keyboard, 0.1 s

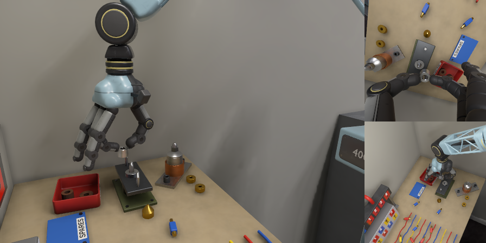R -143 241 578, -2 100 -3, -75 -3 -66, 19, tips 0 -23 158, 30 95 176, 0 19 160, -30 95 176. Camera 368, 0 29 96, 100 0 0

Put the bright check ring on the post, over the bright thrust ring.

> d3 w4 e4 x15
